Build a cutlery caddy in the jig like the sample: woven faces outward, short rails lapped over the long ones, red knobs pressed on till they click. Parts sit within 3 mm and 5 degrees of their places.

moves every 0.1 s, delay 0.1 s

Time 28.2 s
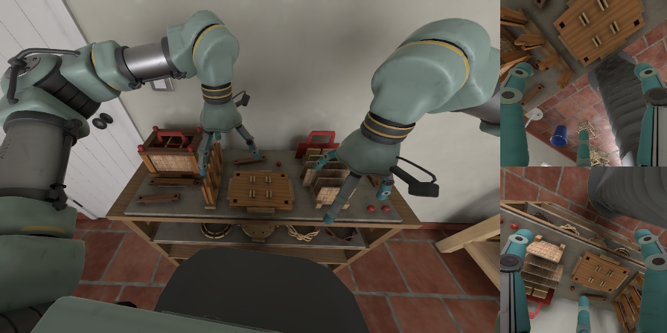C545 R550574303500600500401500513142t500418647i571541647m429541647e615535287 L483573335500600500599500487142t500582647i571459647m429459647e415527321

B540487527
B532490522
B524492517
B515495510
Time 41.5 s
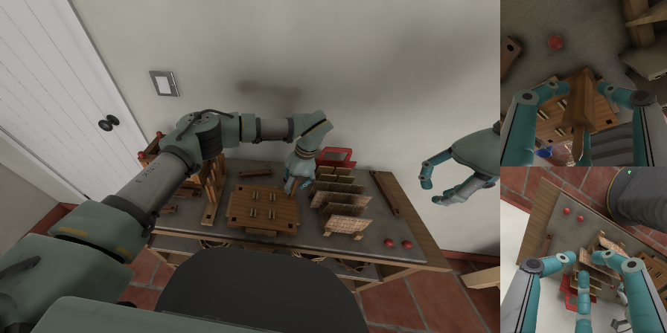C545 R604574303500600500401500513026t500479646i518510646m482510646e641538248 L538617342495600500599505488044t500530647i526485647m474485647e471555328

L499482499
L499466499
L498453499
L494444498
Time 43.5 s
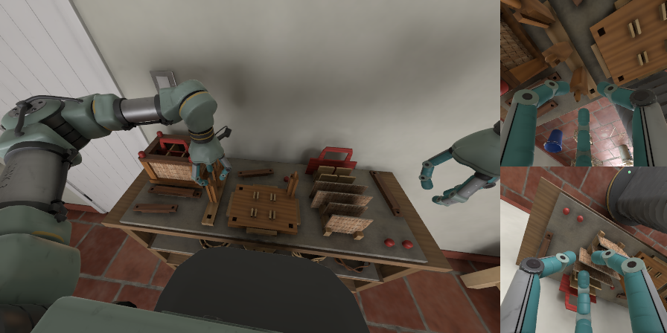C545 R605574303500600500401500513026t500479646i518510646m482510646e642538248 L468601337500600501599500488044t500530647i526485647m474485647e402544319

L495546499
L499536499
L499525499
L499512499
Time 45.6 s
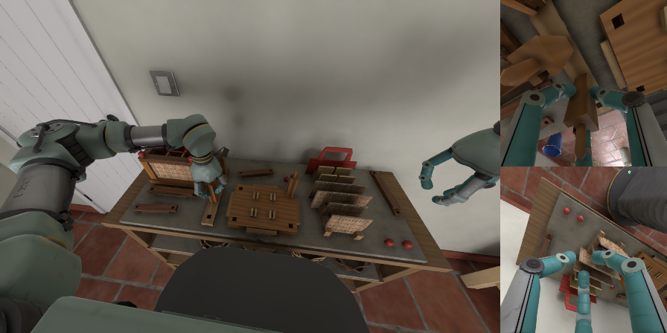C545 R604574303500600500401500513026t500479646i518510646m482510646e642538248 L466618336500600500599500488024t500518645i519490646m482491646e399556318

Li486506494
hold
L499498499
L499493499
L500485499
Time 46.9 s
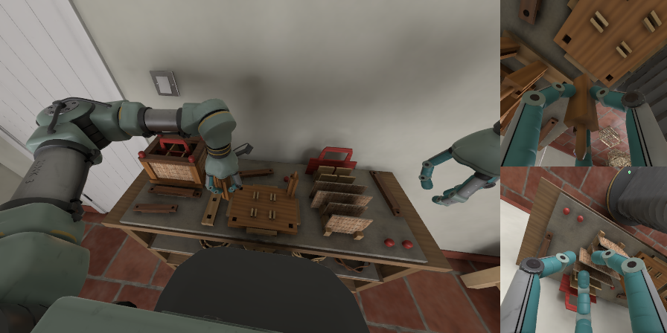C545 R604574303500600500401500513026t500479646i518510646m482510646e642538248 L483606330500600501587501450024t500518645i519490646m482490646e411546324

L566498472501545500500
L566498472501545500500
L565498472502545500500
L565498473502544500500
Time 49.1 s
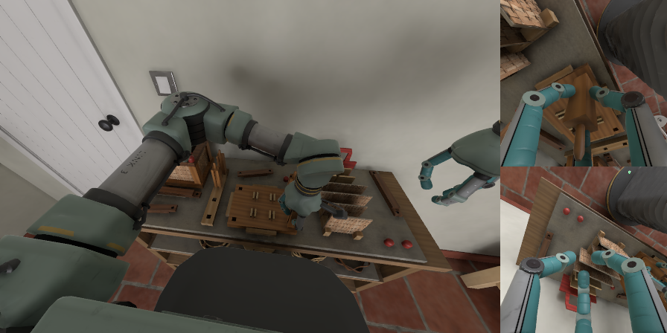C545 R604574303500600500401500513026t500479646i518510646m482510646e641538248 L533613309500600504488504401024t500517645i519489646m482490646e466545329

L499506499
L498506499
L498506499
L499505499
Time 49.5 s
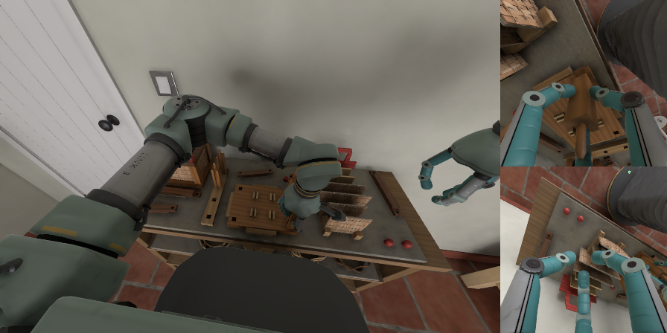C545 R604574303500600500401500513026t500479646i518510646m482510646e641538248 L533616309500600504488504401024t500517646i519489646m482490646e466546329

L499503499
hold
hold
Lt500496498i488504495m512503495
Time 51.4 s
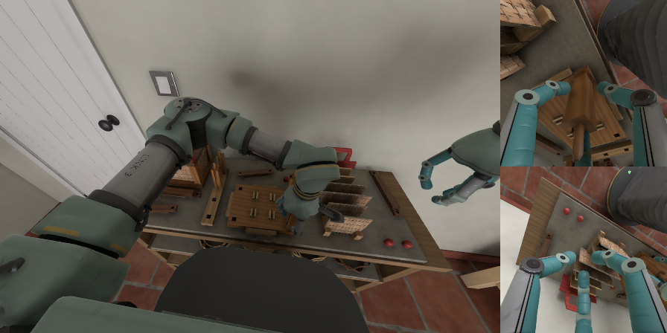C545 R604574303500600500401500513026t500479646i518510646m482510646e641538248 L533617309500600504489504401043t500530647i525485646m475485647e467547329

L499468499
L497456500
L492447504
L484447509e481466498
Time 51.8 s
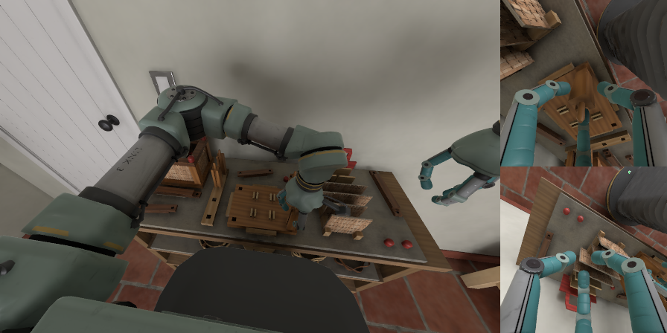C545 R604574303500600500401500513026t500479646i518510646m482510646e641538248 L533607310501600504489504401043t500530647i525485646m475485647e466541328

L471455518e466475501
L458466526499500500500e453481502
L449478533e444488502
L445486536
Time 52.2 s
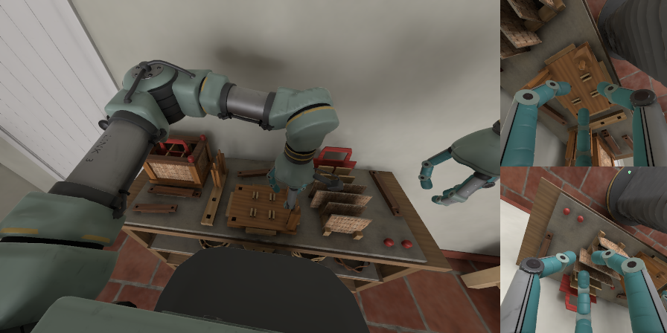C545 R604574303500600500401500513026t500479646i518510646m482510646e641538248 L523592316501600504488504401043t500530647i525485646m475485647e456531329

L444492537499501500500
L444495536
L444496536499500501500
L444496536499500501500
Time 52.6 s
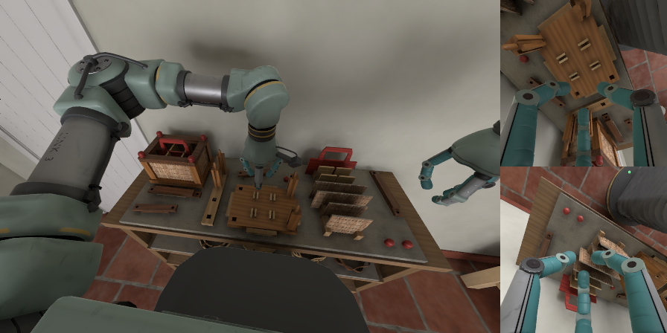C545 R604574303500600500401500513026t500479646i518510646m482510646e641538248 L504590329501600502488502401043t500530647i525485646m474485647e436529328

L444496537
L444497537499500500500
L444502537
L445507536499500500500
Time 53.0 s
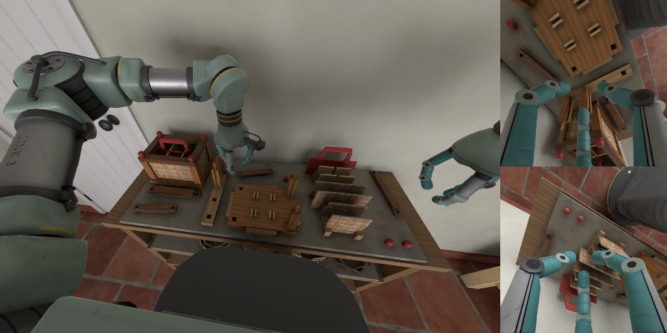C545 R604574303500600500401500513026t500479646i518510646m482510646e641538248 L486589342501600501488501401043t500530647i525485646m474485647e419528324

L452519531
L461530525
L475543515500500501500
L487551507
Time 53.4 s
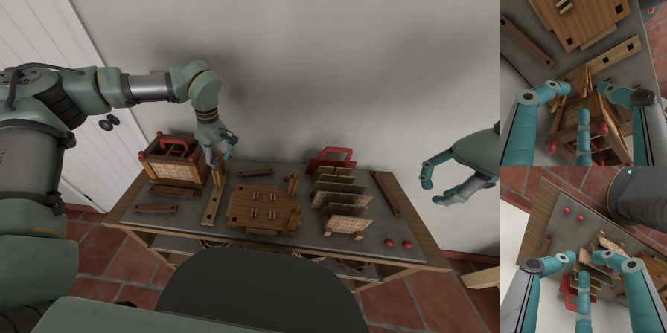C545 R605574303500600500401500513026t500479646i518510646m482510646e642538248 L470596352501600500488500401043t500530647i525485646m474485647e408531320

L495552501
L499547499
L500534499
L500523498
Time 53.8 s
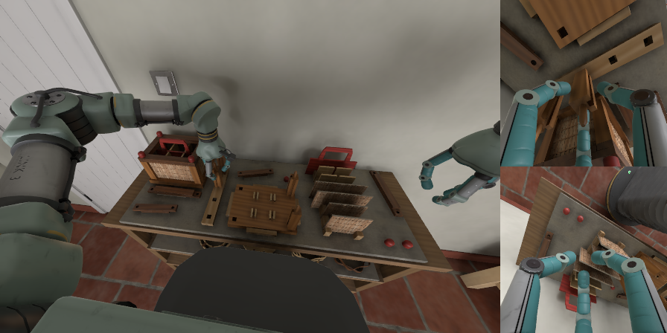C545 R604574303500600500401500513026t500479646i518510646m482510646e642538248 L468613354500600500488500401043t500530647i525485646m474485647e406541321

L499511499
hold
L499500499
hold
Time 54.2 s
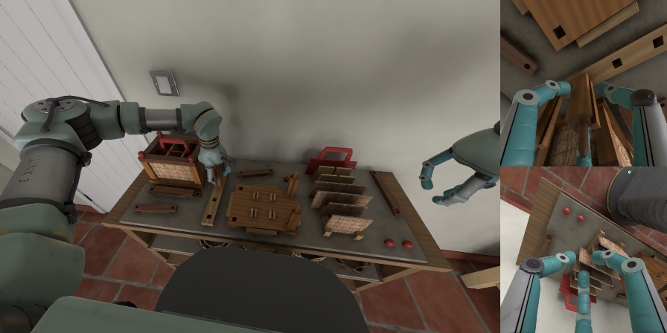C545 R604574303500600500401500513026t500479646i518510646m482510646e642538248 L468618354500600500488500401043t500530647i525485646m474485647e407545322

hold
Lt500495500i496502500m504502500
hold
Lt500495500m504503500
Lt500495500i496502500m504503500
Lt500495500i496502500m504503500
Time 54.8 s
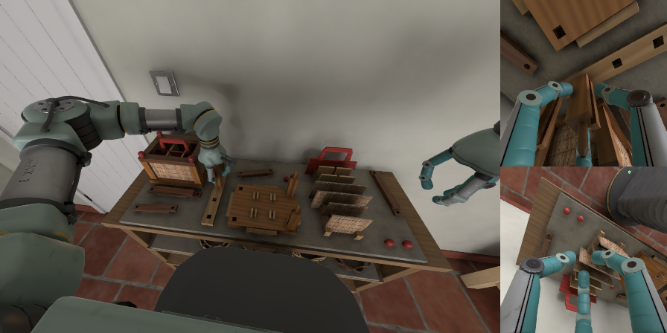C545 R604574303500600500401500513026t500479646i518510646m482510646e642538248 L468618354500600500488500401035t500525647i522487646m478487647e407545322

Lt500495500i496502500m504502500
Lt500495500i499501500m505502500
Lt500495500i501500500m500499500
Lt500497500
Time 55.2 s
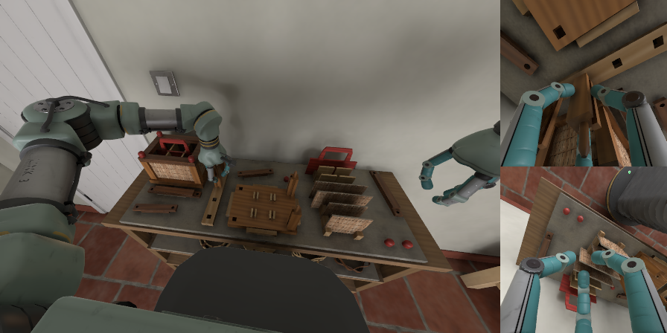C545 R604574303500600500401500513026t500479646i518510646m482510646e642538248 L468618354500600500488500401027t500520647i520489647m481489647e407545322

Lt500497498i493503497m506504497
Lt500494496i487507494m512507494
Lm512507495
Li489505496m511505496
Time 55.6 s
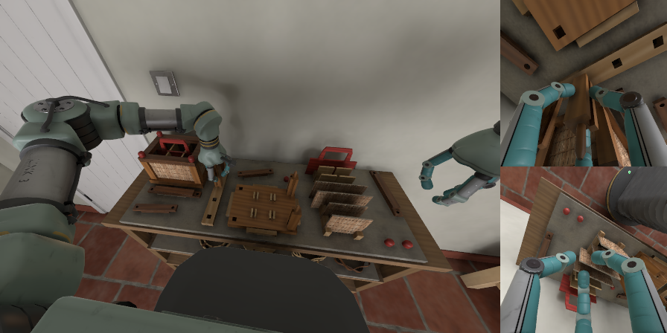C545 R604574303500600500401500513026t500479646i518510646m482510646e642538248 L468618354500600500488500401024t500517646i519489646m481490646e407545322

Lm511504496
Li489504496m512504495
hold
Lt500494498i488505495
Lm513504495
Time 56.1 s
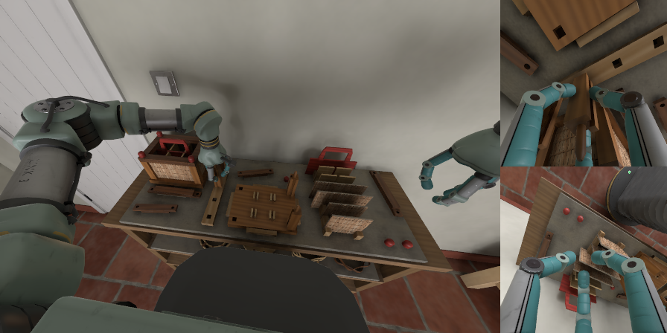C545 R604574303500600500401500513026t500479646i518510646m482510646e642538248 L468618354500600500488500401023t500516645i519490646m482491646e407545322

L499495499i487505495
L499489499t500494497m514504494
L500479499500499500500i486505494e501494500
L502471498500496500500e503487500
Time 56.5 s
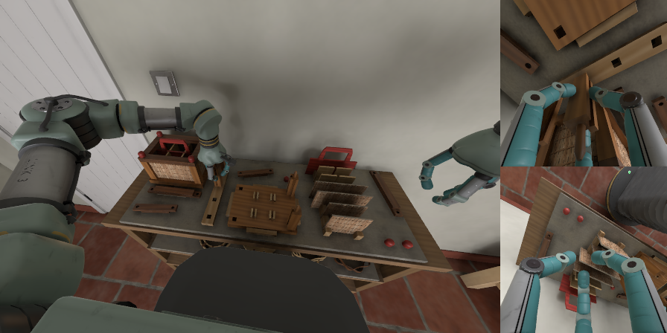C545 R604574303500600500401500513026t500479646i518510646m482510646e642538248 L468616354500600500488500401023t500516646i519490646m482490647e407544322

L506469497500487500500t500494497m515505493e505488501
L512474496500475501500i485506493
L517482495501464501500
L521490494501458501500t500493497
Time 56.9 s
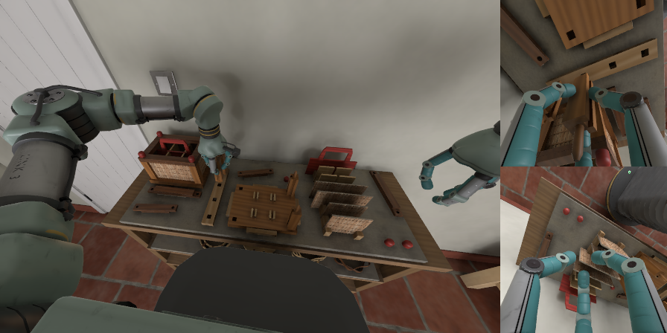C545 R604574303500600500401500513026t500479646i518510646m482510646e642538248 L471607353499600500506500400022t500516645i519490646m482490646e408540322

L522495493501455501500i484506493m516505493
L523498493501454501500
L522498493501453501500
L523498493502453501500
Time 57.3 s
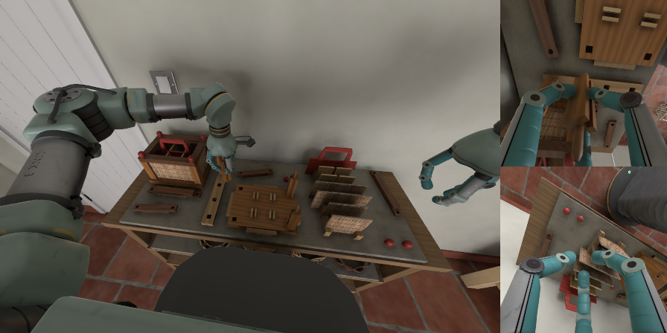C545 R604574303500600500401500513026t500479646i518510646m482510646e642538248 L479606351498600500555501416022t500515645i519490646m482490646e414541324

L522499493502453501500
L522500493502453501500
L520504494502457501500
L518510495502463500500e518518506
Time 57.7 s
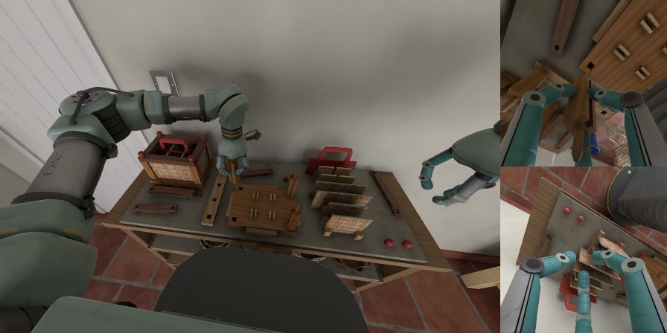C545 R604574303500600500401500513026t500479646i518510646m482510646e642538248 L487606349496600501591504458022t500515645i519490646m482490646e421543327

L512516496501473500500e515521505
L506517497501484500500t500494498i484505493e509519503
L502513498
hold
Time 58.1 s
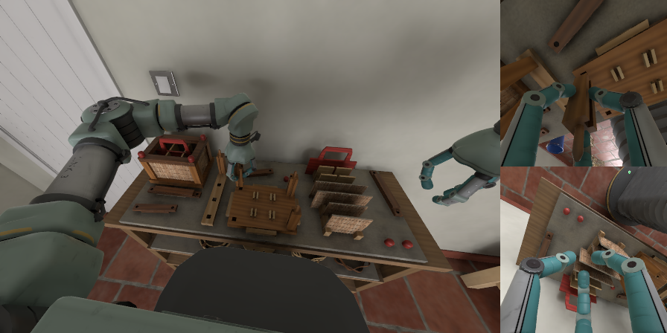C545 R604574303500600500401500513026t500479646i518510646m482510646e641538248 L491611348495600501599505487022t500515646i519490646m482490646e425549329

hold
Lm517505492
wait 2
L499499499500499500500
L499500499500498500500
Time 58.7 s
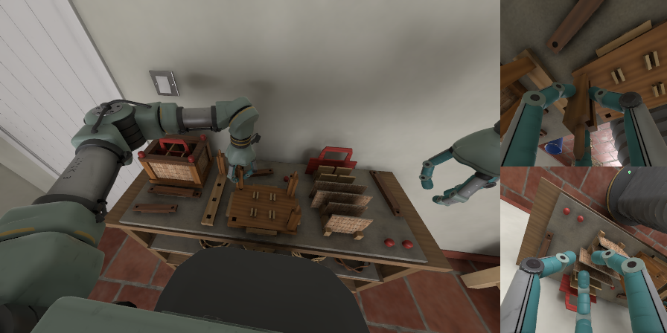C545 R604574303500600500401500513026t500479646i518510646m482510646e641538248 L491612348495600501599505487022t500515646i519490646m482490646e426550329

L499502499500497500500
L499504499
L499505499t501495497i484504493m517504492
L499506499
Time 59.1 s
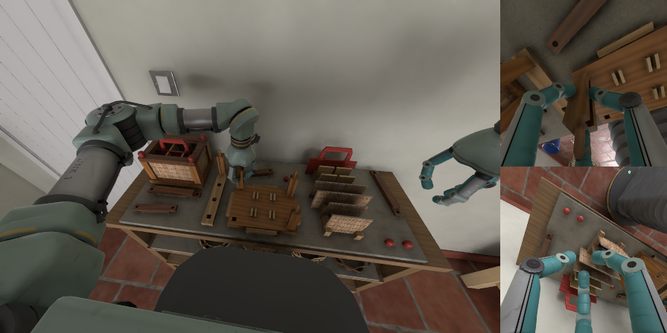C545 R604574303500600500401500513026t500479646i518510646m482510646e641538248 L491613348495600501599505490022t500515646i519490646m482490646e426551329

L499506499
L499506499
L499505499
L499505499
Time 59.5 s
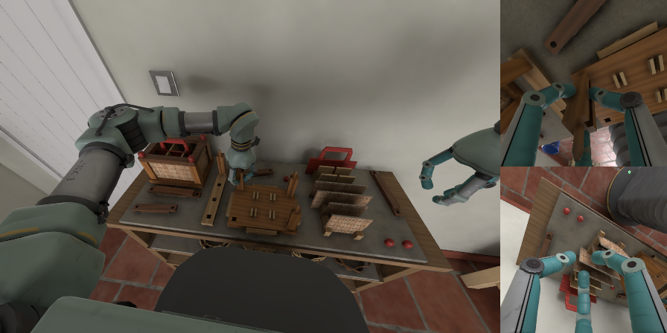C545 R604574303500600500401500513026t500479646i518510646m482510646e641538248 L491616348495600501599505490022t500515645i519490646m483490646e426553329

L499504499t501496498
hold
hold
hold
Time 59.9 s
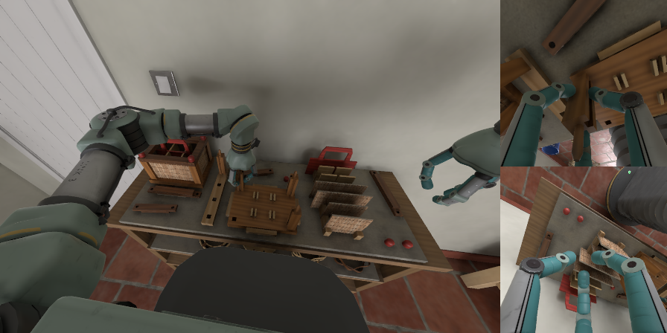C545 R604574303500600500401500513026t500479646i518510646m482510646e642538248 L491617348495600501599505490024t500516646i520489646m482489647e426554329

Lt500497499i488504495m513504495
Lt500499500i496501499m505501499
Lt500501500i501500500m499500500
Lt500502500i502499500m498499500
L499500499t500504500i502498500m497498500
Lt500505500i503498500m497498500
Lt500510501i507495500m493496500
Lt500509501i505497500m495497500
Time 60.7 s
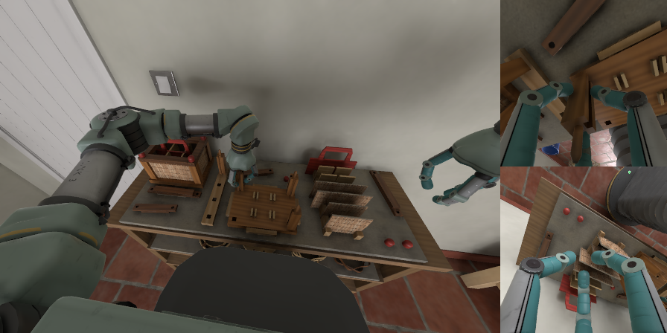C545 R604574303500600500401500513026t500479646i518510646m482510646e641538248 L491617348495600501599505490031t500521646i523488647m479488647e426554329

Lt500507501i502498500
Lt500504500
hold
hold
hold
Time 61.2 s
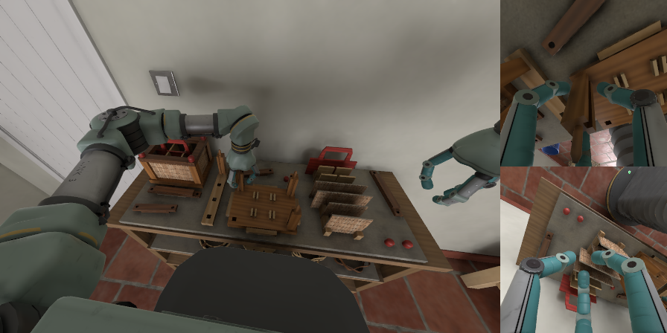C545 R604574303500600500401500513026t500479646i518510646m482510646e641538248 L491617348495600501599505490044t500530646i526485647m474485647e426554329

L499492499
L499484499
L499469499
L498456500
L494446504
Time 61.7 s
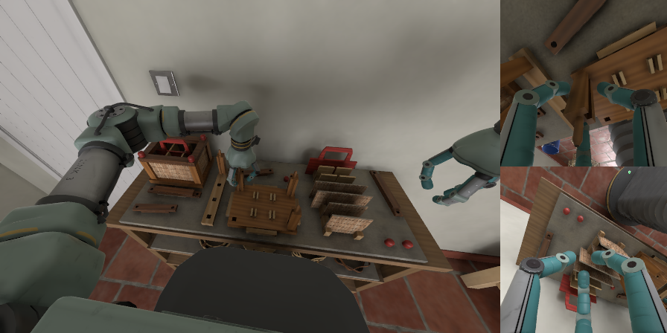C545 R604574303500600500401500513026t500479646i518510646m482510646e641538248 L491613348495600501599505490044t500530646i526485647m474485647e426551329

L488443510500500499500
L478450522500501498500
L468462532499501498500
L461479541499502498500
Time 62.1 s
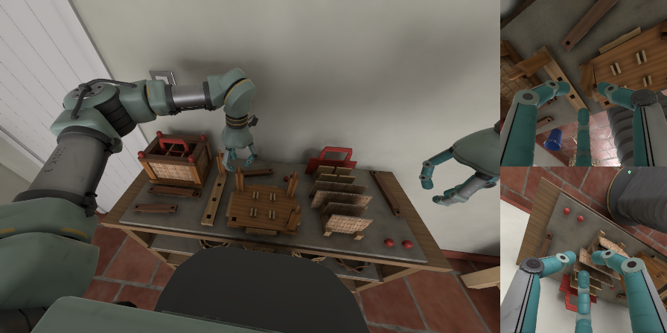C545 R604574303500600500401500513026t500479646i518510646m482510646e641538248 L488595351496600501599504490044t500530646i526485647m474485647e424539328

L458494543499502498500
L463513539500502498500e489513499
L470529531500501498500
L480545519
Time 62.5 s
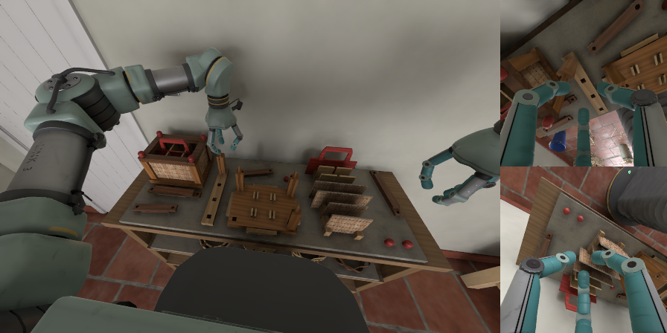C545 R604574303500600500401500513026t500479646i518510646m482510646e642538248 L476591366499600500599501487044t500530646i526485647m474485647e418536325

L489552510
L495551503501500500500
L498545500
L499533499
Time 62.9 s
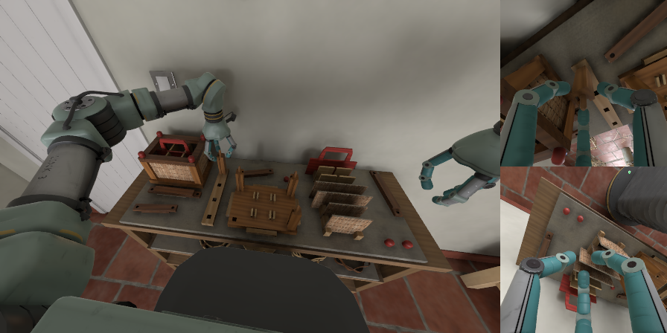C545 R604574303500600500401500513026t500479646i518510646m482510646e642538248 L471608371500600499599500487044t500530646i526485647m474485647e416547326

L499523498
hold
L499504498
hold
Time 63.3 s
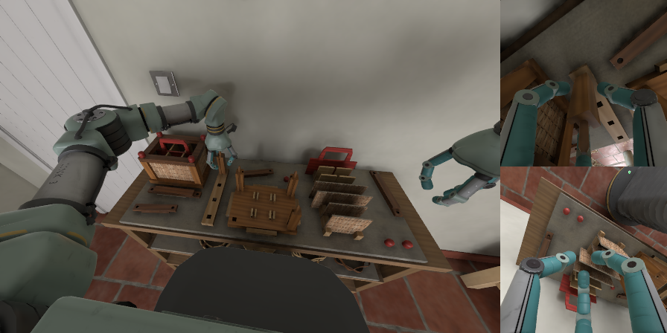C545 R604574303500600500401500513026t500479646i518510646m482510646e642538248 L471618371500600500599500487044t500530646i526485647m474485647e416553326

L499499499
hold
Lt500497500i497502500m504503500
Lt500496500i496502500m505503500
Lt500496500i496502500
Lt500496500i496502500m505503500
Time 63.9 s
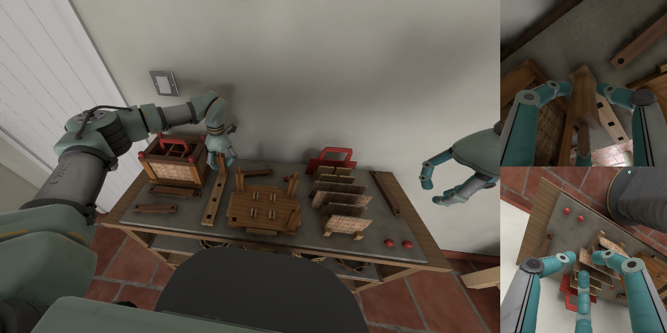C545 R604574303500600500401500513026t500479646i518510646m482510646e642538248 L471618371500600500599500487039t500528646i524486647m477487647e416553326

Lt500496500i496502500m505503500
Lt500496500i496503500m505503499
Lt500496500i498501500m501500499
Lt500496500i500500499
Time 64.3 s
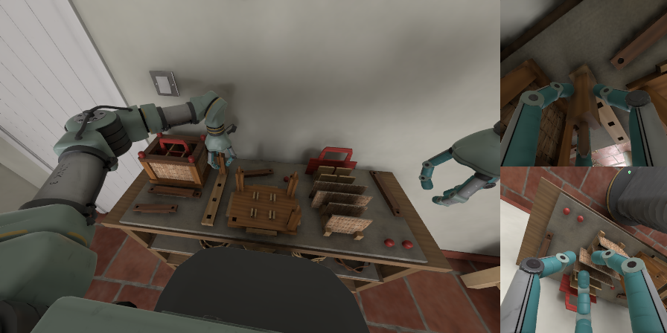C545 R604574303500600500401500513026t500479646i518510646m482510646e642538248 L471618371500600500599500487030t500523646i521488647m481490647e416553326

Lt500496500
Lt500498499i494503498m507504498
Lt500495497i488507495m512507495
Lt500492496i483509493m516510492
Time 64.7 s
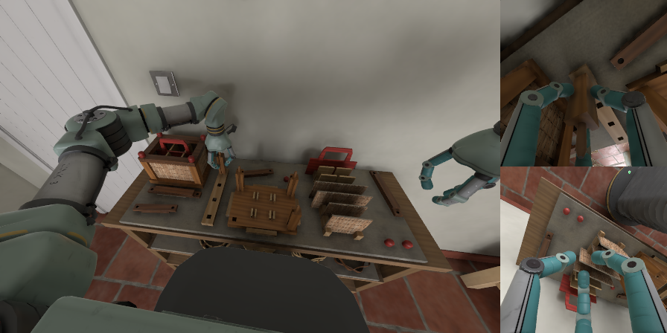C545 R604574303500600500401500513026t500479646i518510646m482510646e642538248 L471618371500600500599500487027t500519646i521488646m481489646e416553326

Li485507493m515507493
Li485506494
Li486505494
Lm515505493
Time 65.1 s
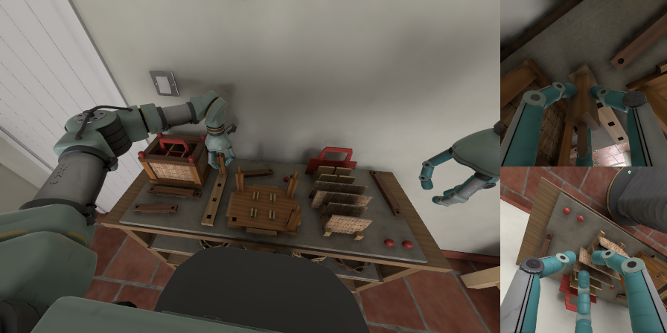C545 R604574303500600500401500513026t500479646i518510646m482510646e642538248 L471618371500600500599500487024t500519646i519491646m482492646e416553326

hold
hold
L499491499
L499483499
L500472497500497500500
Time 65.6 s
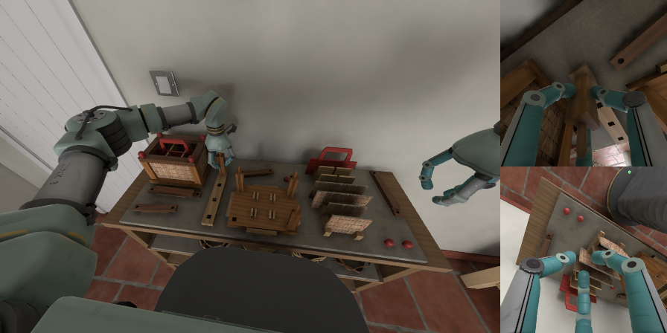C545 R604574303500600500401500513026t500479646i518510646m482510646e642538248 L471618371500600500599500487024t500519646i519490646m482491646e416553326

L501468493500491500500
L503471485500478500500
L504479478500466499500
L506489473500457499500
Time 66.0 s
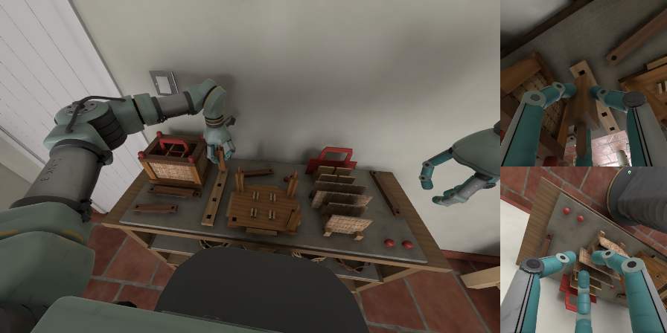C545 R604574303500600500401500513026t500479646i518510646m482510646e642538248 L471608369500600500600500497024t500519646i519490646m482491646e415547326

L507495470500453499500e493513498
L507498469499451499500i485504494m516504493e495516499
L507499469499450499500e495517498
L507498470499450499500e496517498
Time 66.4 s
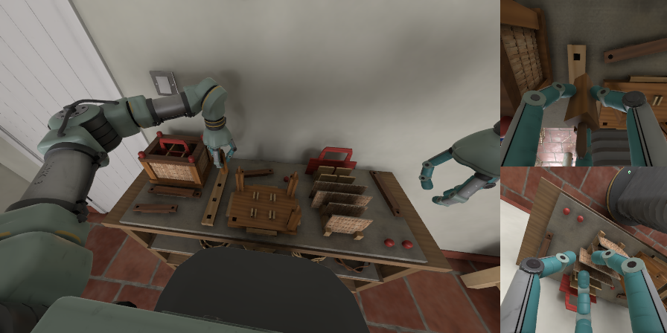C545 R604574303500600500401500513026t500479646i518510646m482510646e642538248 L474606360501600500588499547024t500519645i519490646m482491646e412550325

L507498469499451500500
L507498469499451500500
L507499469499450500500
L507499469499450499500
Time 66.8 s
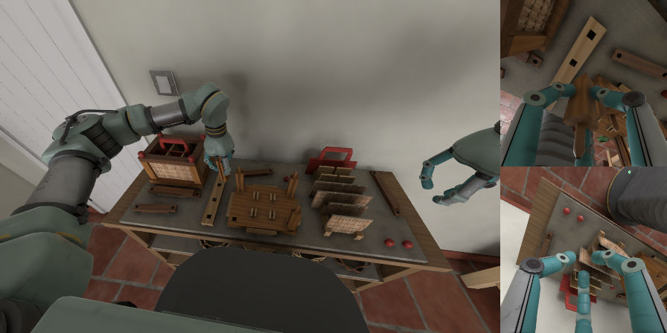C545 R604574303500600500401500513026t500479646i518510646m482510646e642538248 L477605350501600500548499588024t500518645i519490646m483491646e411555324

L507498469499450499500
L507498470498451499500
L507499470498451499500
L507499470498451499500
